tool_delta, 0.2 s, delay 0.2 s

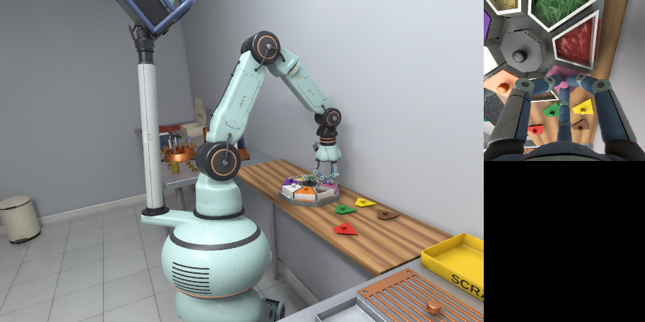R 301 451 1109, 1 100 0, 98 -1 -21, 10, tips 0 -14 145, 11 6 144, -11 7 144. Camera 512, -3 29 96, 100 9 0

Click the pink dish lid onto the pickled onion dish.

R500500497500500500509t500494500i504502500m496502500
